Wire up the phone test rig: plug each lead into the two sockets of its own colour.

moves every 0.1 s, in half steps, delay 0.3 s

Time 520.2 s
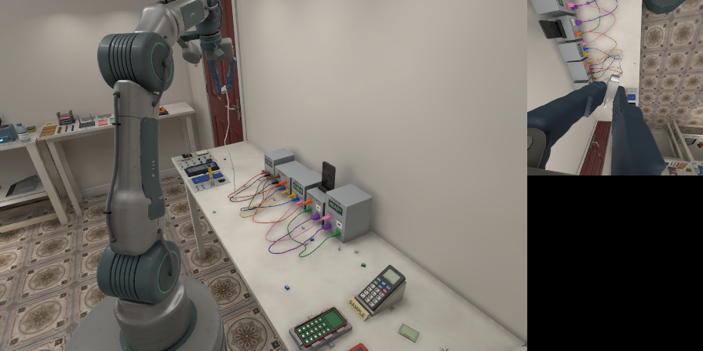C528 R467553506506597525400508494015e442515400

hold
hold
hold
hold
hold
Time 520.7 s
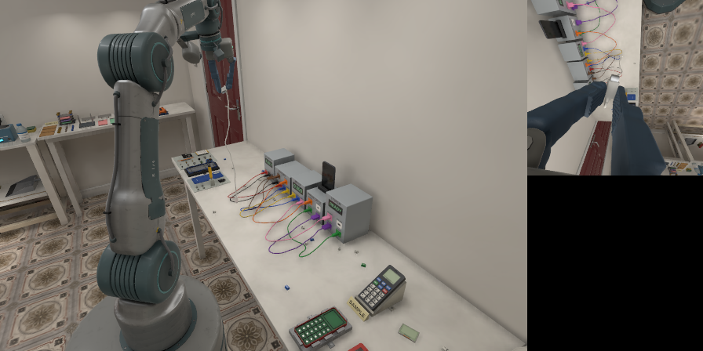C528 R467553506506597525400508494015e442515400

hold
hold
hold
hold
hold
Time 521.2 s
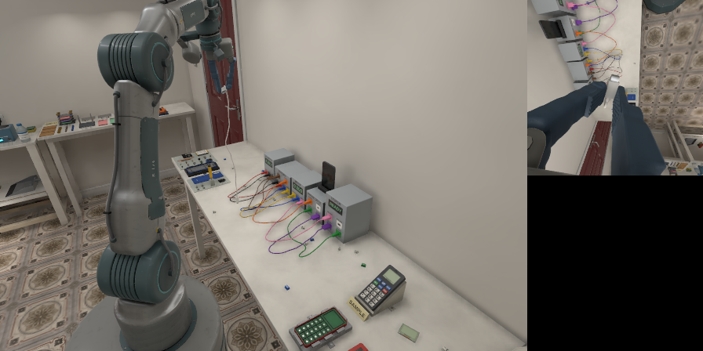C528 R467553506506597525400508494015e442515400

hold
hold
hold
hold
hold
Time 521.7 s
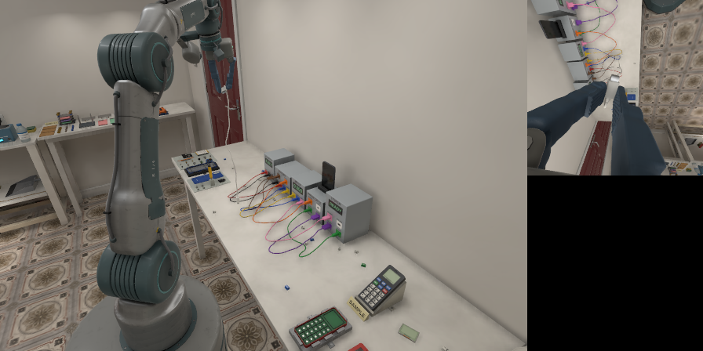C528 R467553506506597525400508494015e442515400

hold
hold
hold
hold
hold
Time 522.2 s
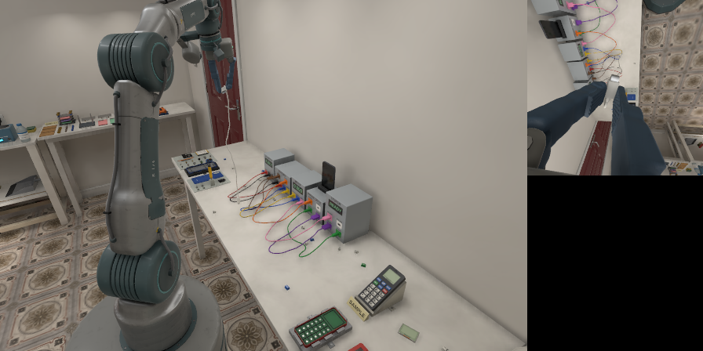C528 R467553506506597525400508494015e442515400

hold
R496506487
R492516477500498500500
R489520471
R489520471
R489520473498498500500
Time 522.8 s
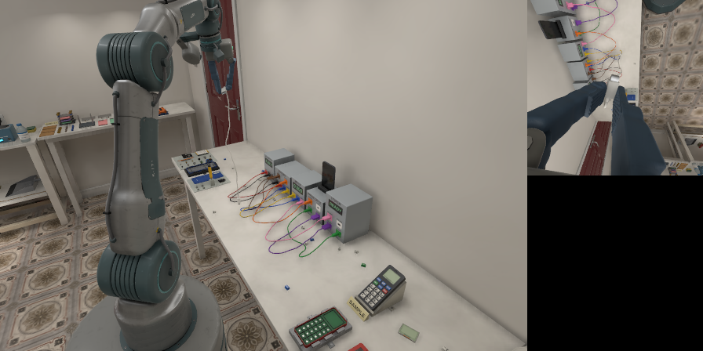C528 R467554505506597525400508494015e442515400

R489520473498498502500
R489520473
R489522473
R489520471498498500500
R489520473
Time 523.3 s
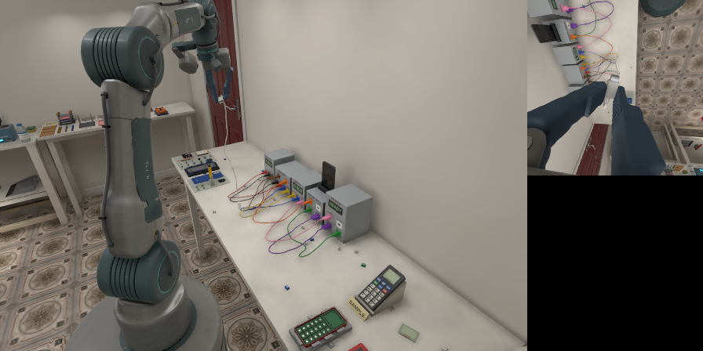C528 R464560499505597524401507492015e440513392

R489520473498498502500
R491524473498498502500
R504540467498492500500
R518560462496486499500
R531580454491482497500
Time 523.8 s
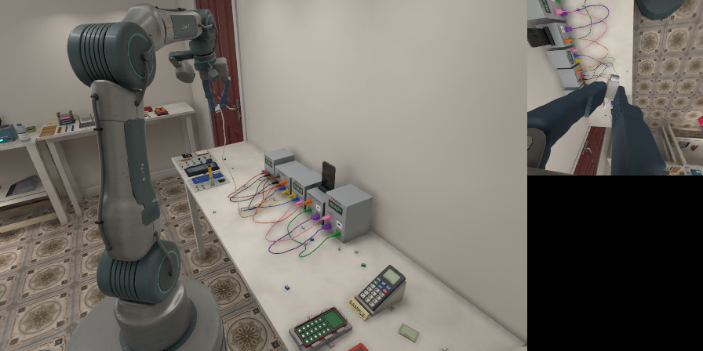C528 R462566493503597523401506491015e439511386

R538590449487482498500
R539596443485482496500
R541596440485482496500
R542596438485480494500
R542594438485480494500
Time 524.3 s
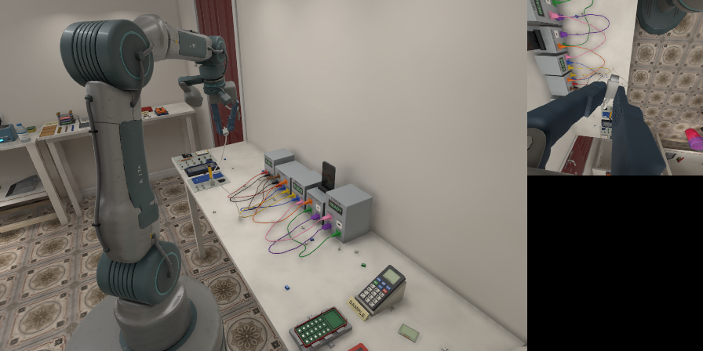C528 R468584483501599517403505478015e439510382

R545590433483478493500
R549584429478476492500
R552580424476474492500
R554578422476472490500
R555576420478470488500
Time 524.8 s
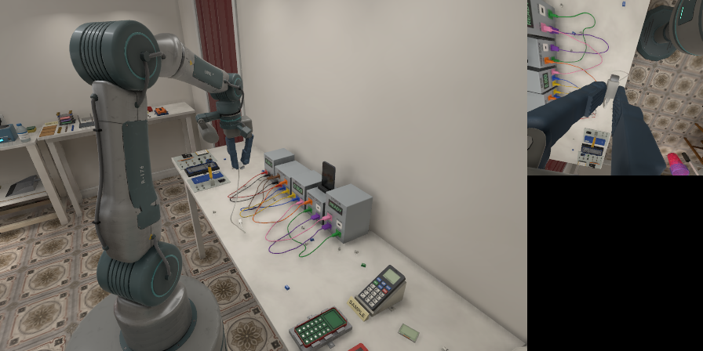C528 R479609468504600504409505460015e442510383

R555574420478470488500
R560574425477470486500
R566576434475468486500
R574578449475466484500
R583578462475466484500
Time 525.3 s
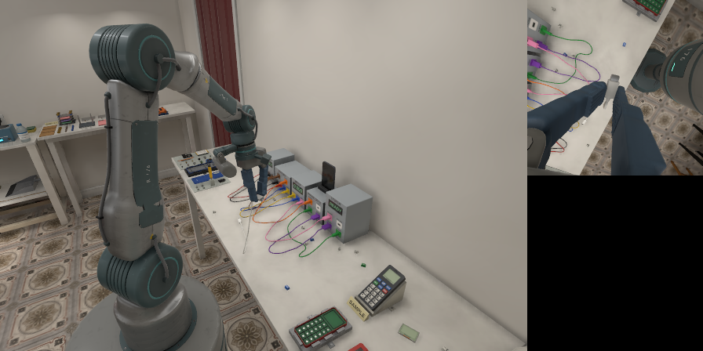C528 R491627450512598487420502440015e446512388

R588578469477464482500
R591576474479464481500
R589574477481464481500
R590574479481464483500
R592576478482466487500
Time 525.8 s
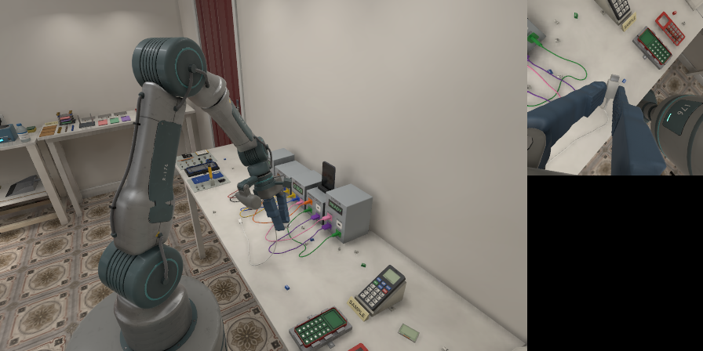C528 R513649437531591472444494418015e457518401

R592576480485468492500
R592576482485472496500
R590574483488474500500
R586574483491482508500
R580570482494492513500
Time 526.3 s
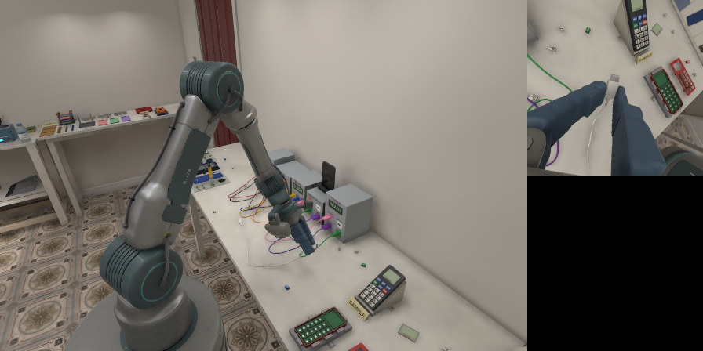C528 R536669432547583469468483407015e473531415

R564556485497500519500
R547542490502504522500
R529526493503506520500
R517518495503506518500
R508512497504506524500
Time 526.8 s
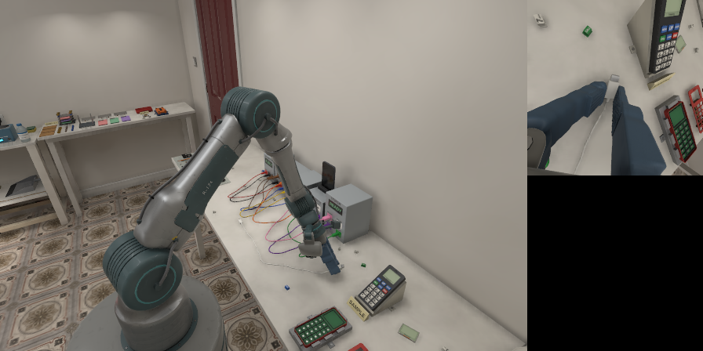C528 R555687428541585468480474406015e492547419

R502508498507508531500
R498506498510510535500
R494506499510510537500
R494504501508510535500
R494504501507508529500
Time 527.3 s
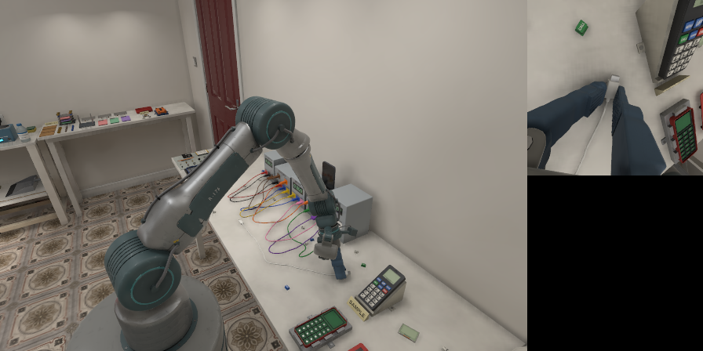C528 R558691427519593470480473406015e501552415

R496502501505504517500
hold
R498498498500500502500
hold
hold
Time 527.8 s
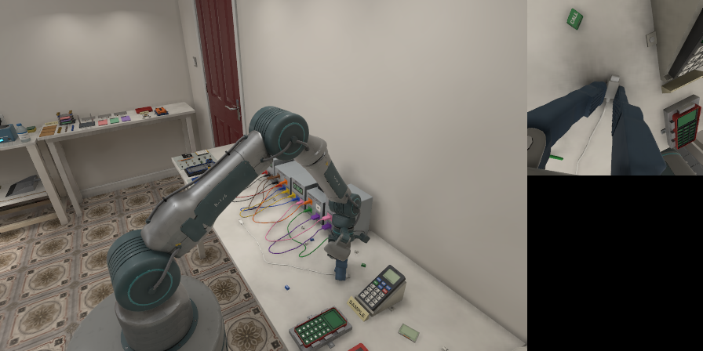C528 R557693427495597475480474405015e507557411

hold
R498498498500500498515
hold
hold
hold
hold
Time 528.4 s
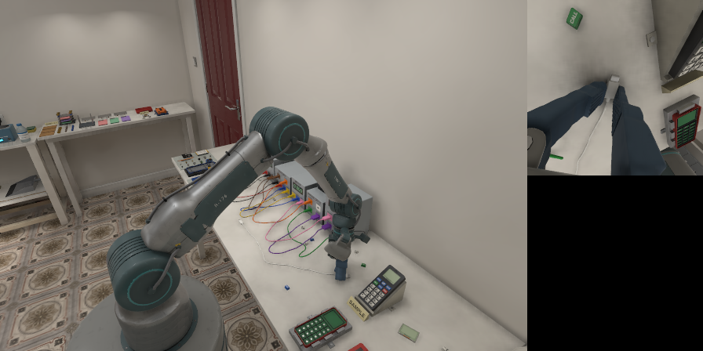C528 R557693427494597475480474406015e508557411

hold
hold
R501502506
R501496506
R501488506
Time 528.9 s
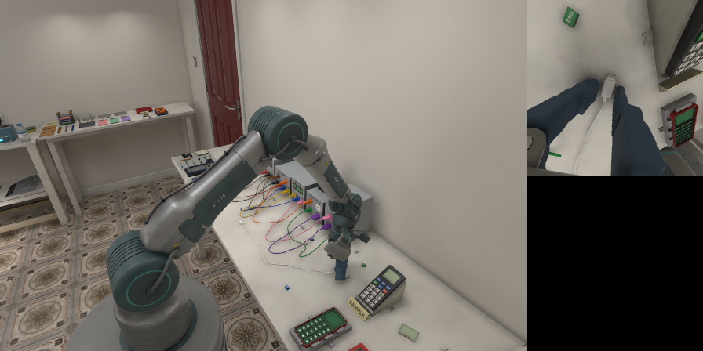C528 R557692426494597475480474406027e507557411

R501476506
R501464506
R499460504500508500500
R492462499500518500500
R489470496500536500500
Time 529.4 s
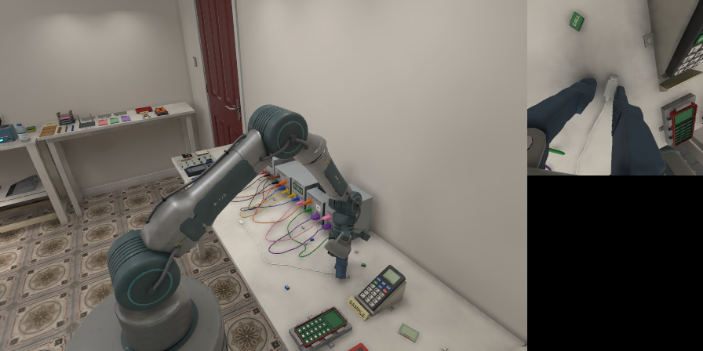C528 R557690428495597475480474406031e507556411

R489480496500556500500
R491488497500572502500
R494492499502578502500
R496492501502580500500
R494492501500580500500
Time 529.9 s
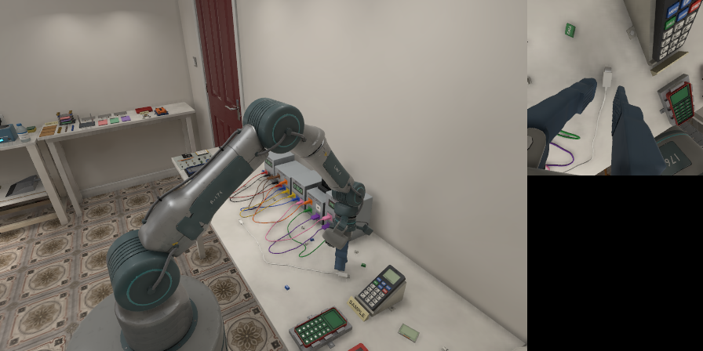C528 R556682428489597476458474413031e505552408

R494490501500580500500
R496490501502578500500
R496490501502578500500
R496492503500580500500
R499492504500580500500
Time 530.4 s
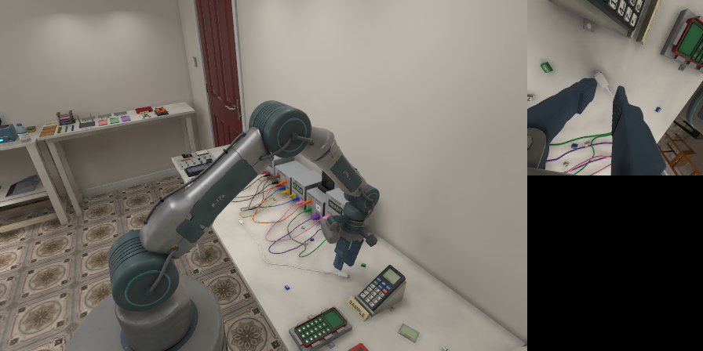C528 R555681428478597487415474453031e508552404

R501492504500580498500
R501496504500578498500
R501500504500578500500
R503502504502580500500
R503502504502580500500
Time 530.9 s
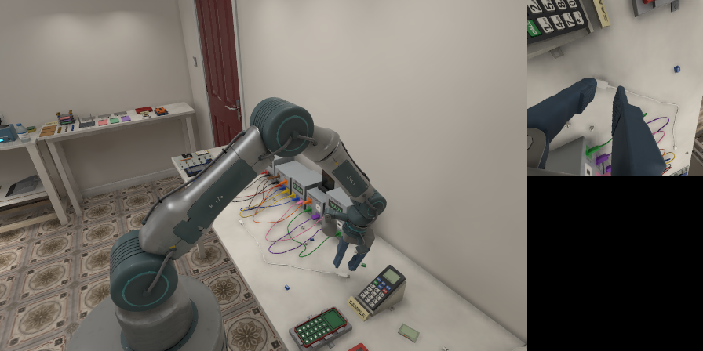C528 R555679429476597506406475525031e508549398

R503502504500580498500
R503504504500578498500
R504504501500578500500
R502506500500578500500
R504504501500574500500
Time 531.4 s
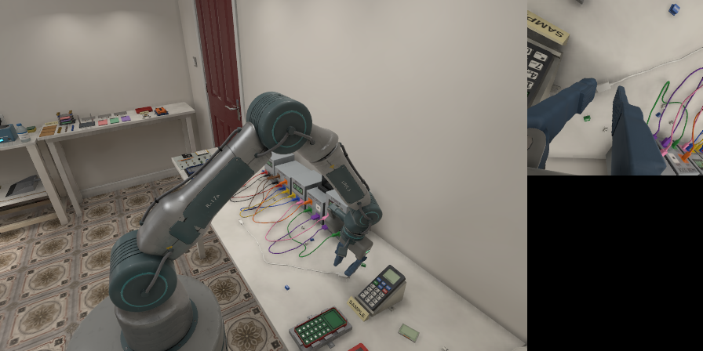C528 R556680430486597520444476579031e507545394

R502504502500564498500
R502506502500550498500
R500514502500536500500
R500514502500520500500
R500508500500508500500
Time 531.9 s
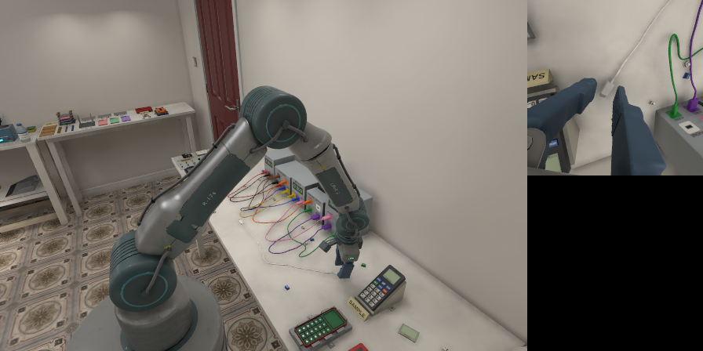C528 R557682431501597524504476597031e504542394

hold
hold
R503504504504500513488
R505510505508502525500
R505518505511502529500
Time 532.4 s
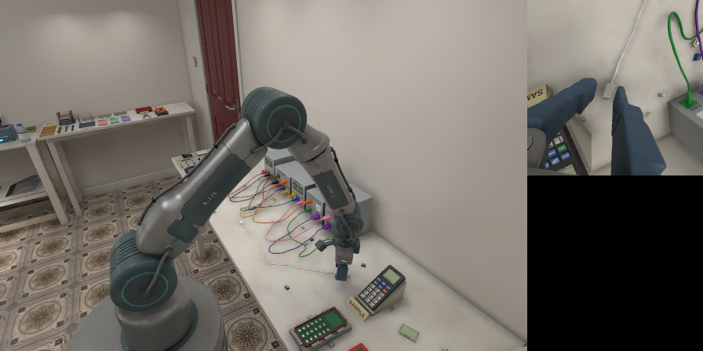C528 R557684431505597523521476595031e504543395

R499518506512502524500
R495518505509502515500
R497518505
R497516505500500500500
R497514505
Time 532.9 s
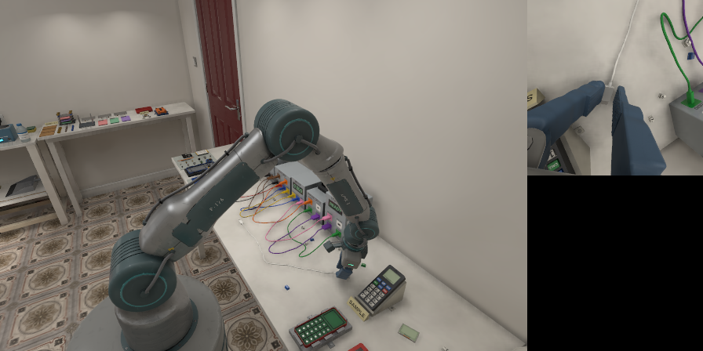C528 R558688432489595530526474593019e511550393

R498508500
R500504500
R498502498
hold
hold
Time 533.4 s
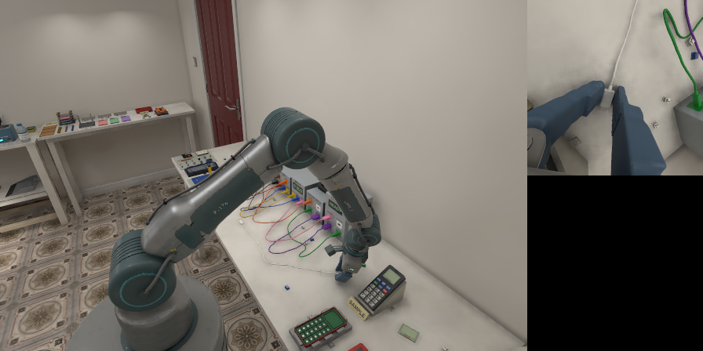C528 R558692433486594531527474593018e514554394

R498502498500500500493
hold
hold
hold
hold
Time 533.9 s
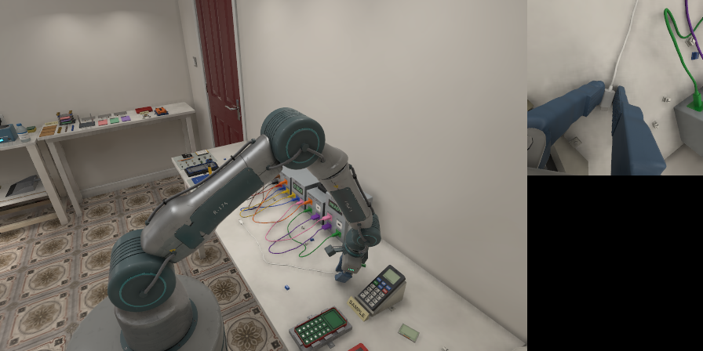C528 R558692433487594531527473592016e514554394

hold
R498498498
R498492498
R498480500
R498464500
R498464500
R498478498
hold
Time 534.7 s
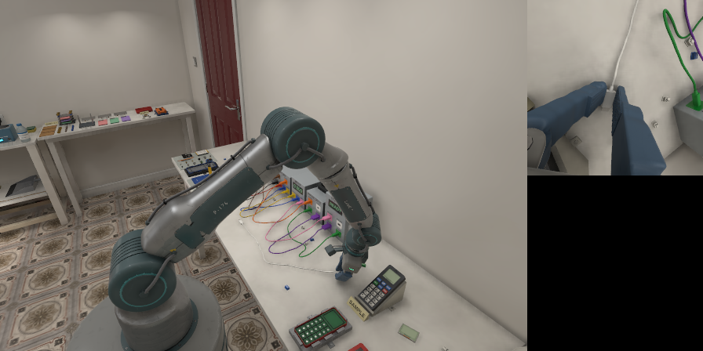C528 R558691433486594531527473592015e513553394

hold
hold
R494472499500498500490
R486444500
R479416506499494496500
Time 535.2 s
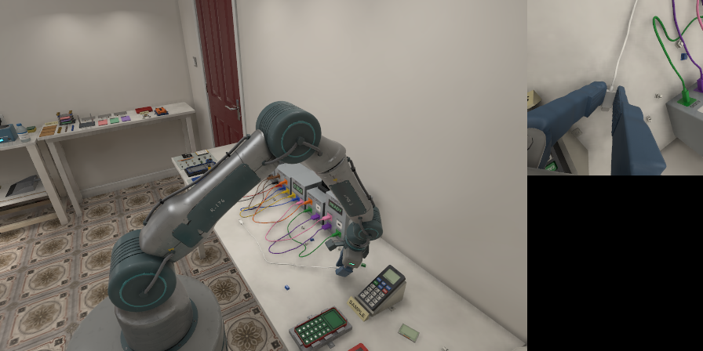C528 R558686433486594531527473593015e511550393

R470408513499488494500
R464402524499480492500
R457404536499474492500
R459410544500470490500
R462424551500468490500
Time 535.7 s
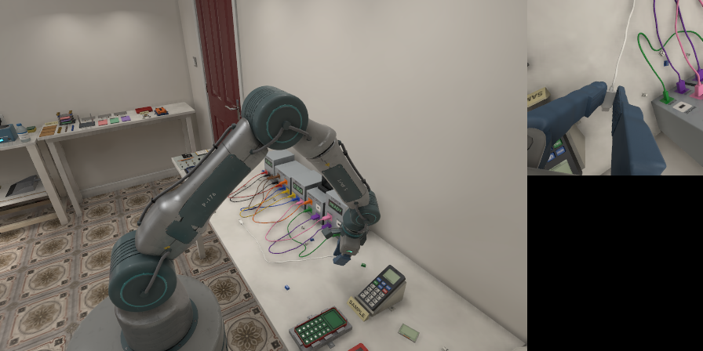C528 R555672434488595530523473594015e503540392

R476460559502466489500
R491498568502464489500
R504532572505464491500
R511544575505464491500
R515554575507466493500
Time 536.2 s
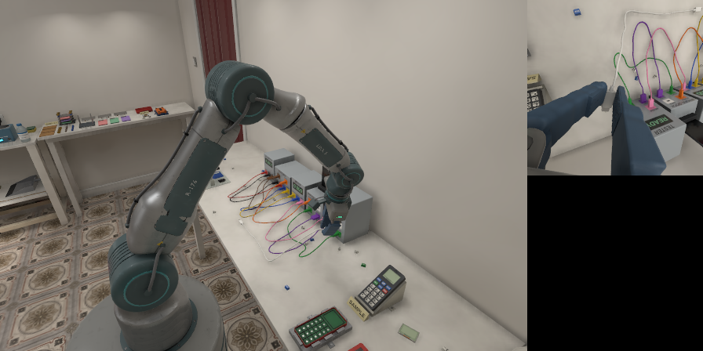C528 R546653445489596527496473596015e489529394

R516558572507470493500
R520560559505478495500
R522556545503486495500
R521548531
R517536519
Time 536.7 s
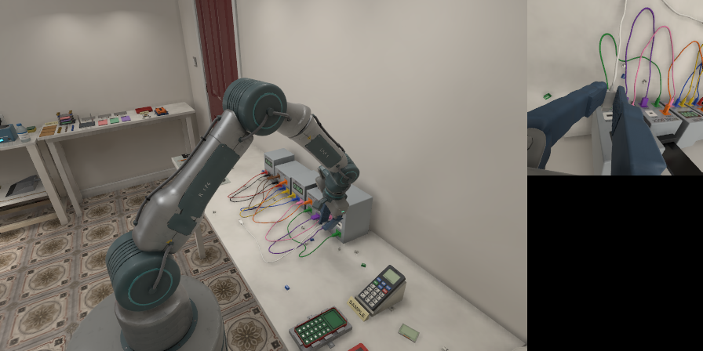C528 R549665464487596526465471589015e496541407

R510520509502500500500
hold
hold
hold
hold
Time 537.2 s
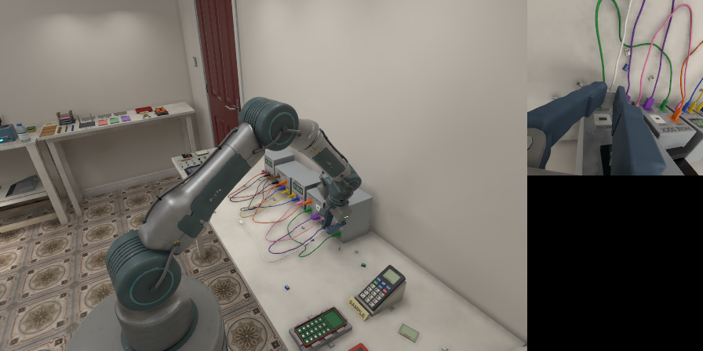C528 R554676472487595527459470586015e502552413

R511498506
R520498513
R523498514
R520496511498498502500
R524494512
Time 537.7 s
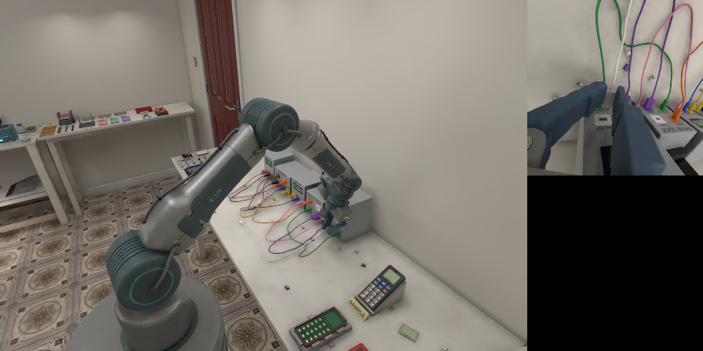C528 R554676473487595527459470586015e503553413

R526492512
R531488515
R533486517496492511500
R542484521
R549482524497494509500
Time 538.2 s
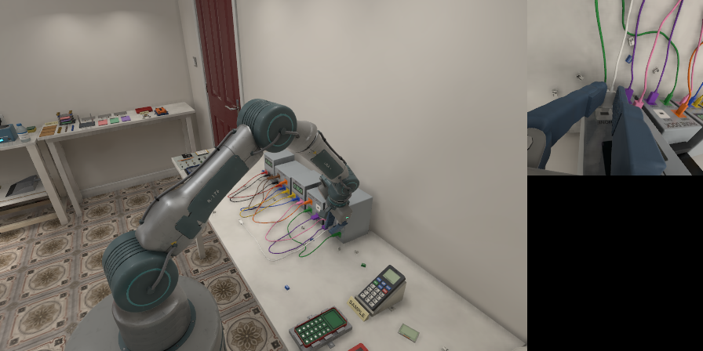C528 R557677474494595530460470587015e503553414

R553480525
R557480527497494507500
R504500499500500500500
R480520489499500504492
R476512490500500502492
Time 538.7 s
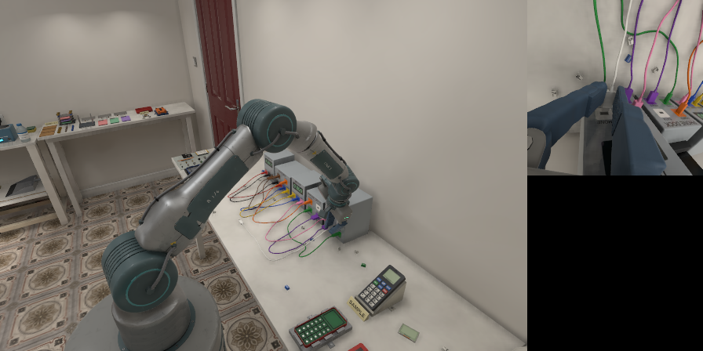C528 R557677475493595531461469587015e503554414

R494500499499498504493
R493500497499498504493
R494500499
hold
R482496489498500500500
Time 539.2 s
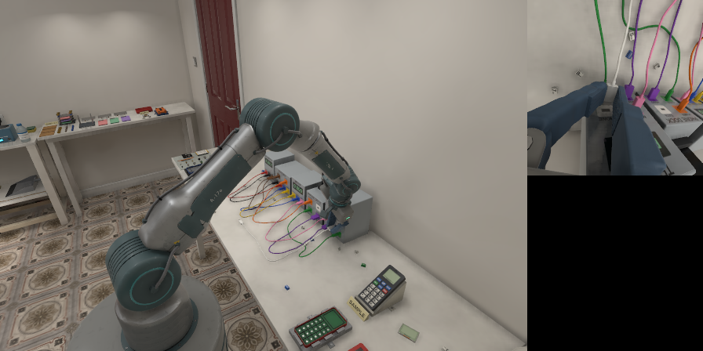C528 R558677475494595532461468587015e503553413

R463486472498504500500
R452476447498512502500
R455466425495522505500
R467468412493530505500
R479472412493536507500
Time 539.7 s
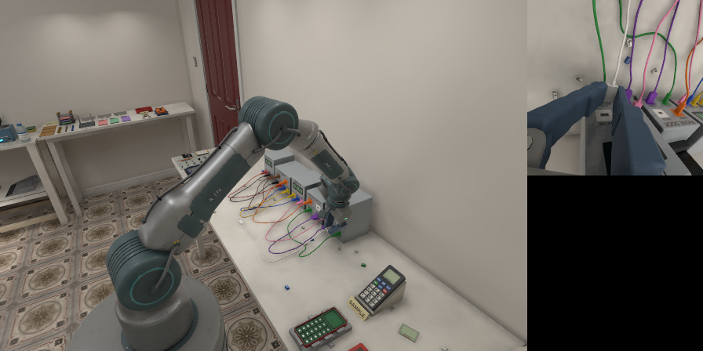C528 R555676473493595531462469587015e501550412

R490484417493538507500
R501496421493540509500
R510512429495538509500
R520524436495538507500
R525534443497538505500
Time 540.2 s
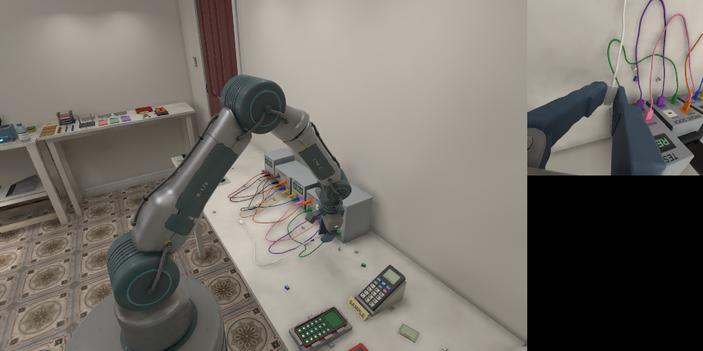C528 R547670453497596529487471595015e495537402

R527540445497540507500
R526548451499536506500
R526554459499528504500
R520556472498518502500
R515548483500512500500
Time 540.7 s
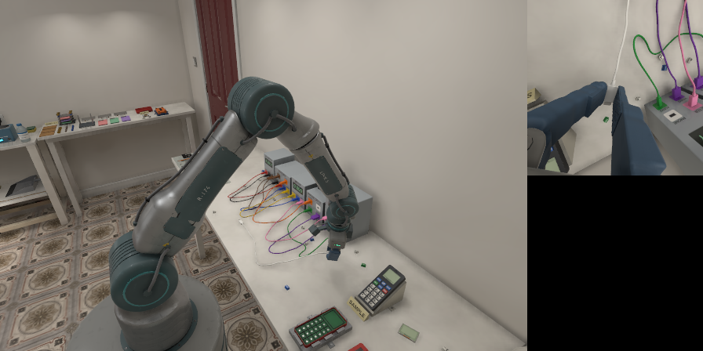C528 R552676438500596527521474594015e499538396

R509538492
R502526498
R498518500
R498512500
R498508500
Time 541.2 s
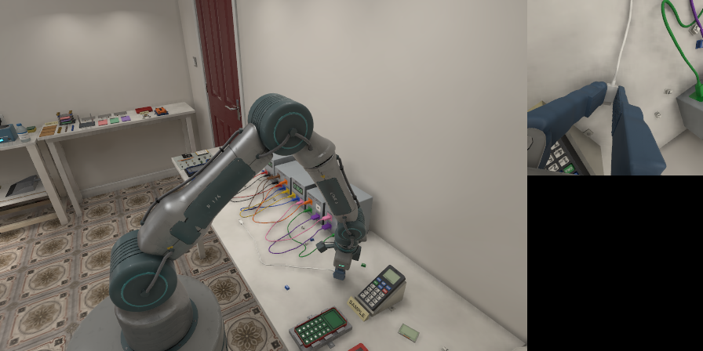C528 R557689431501596526537475590015e508547395

hold
hold
R498502498498500500510
R498502498500500500507
hold
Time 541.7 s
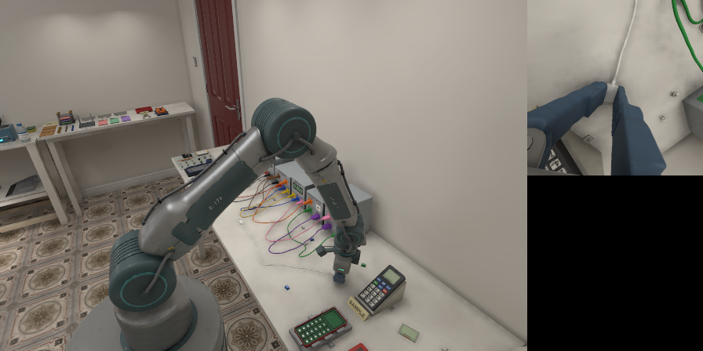C528 R557692431502596526537475590015e509549396

hold
hold
hold
hold
R494500499
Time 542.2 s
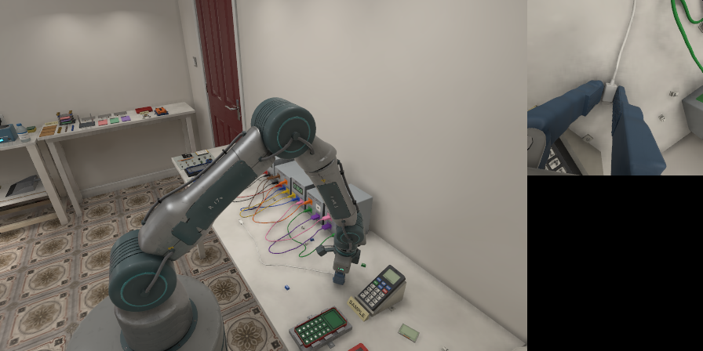C528 R557692431502596526537475590020e509549396

R490498500
R482496501
R479496506
R483496507
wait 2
R498498498501500504497
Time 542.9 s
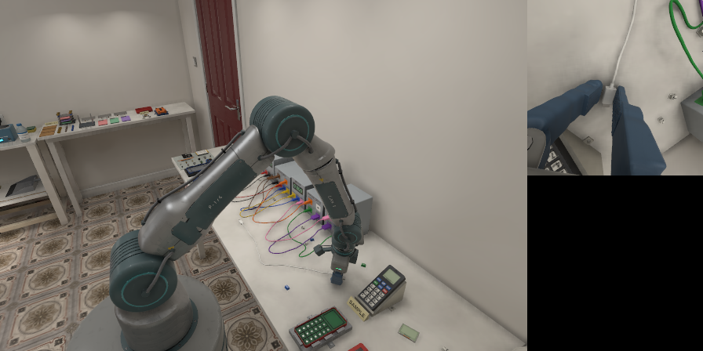C528 R555692432502596526537475590022e508548396

R500494500507498515500
R500492500511496527500
R500496498510496521500
R498504498504498510500
R496506501
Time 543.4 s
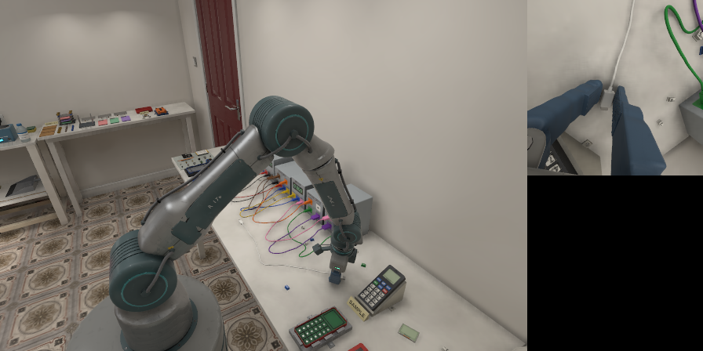C528 R554692432498596527537475589021e509548396

R498506500
hold
hold
R498506500500500500494
hold
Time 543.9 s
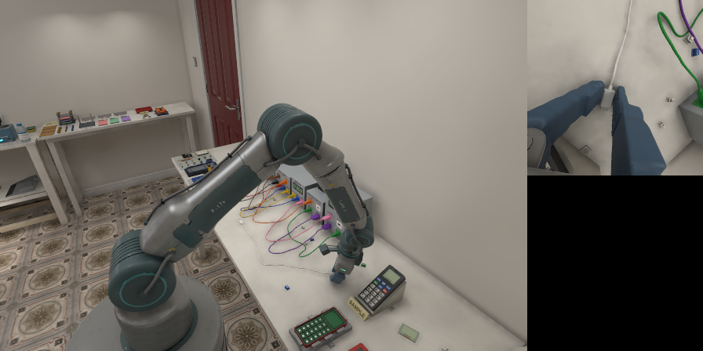C528 R555692432488594531538475589019e512552394

hold
hold
hold
R498506500500500500496
R498502500
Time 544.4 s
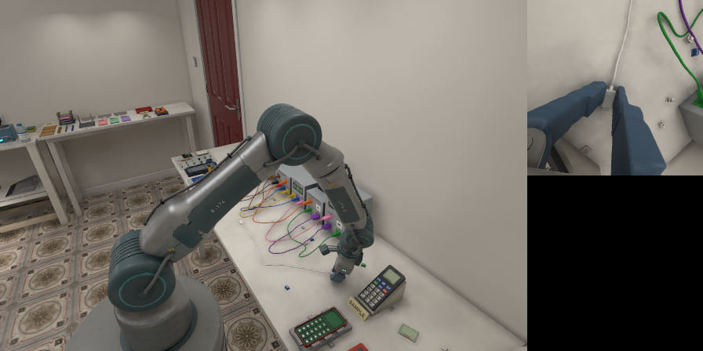C528 R555692432489594531538475589016e512552394

R498494500
R498482500
R496466499
R496464499
R498476498
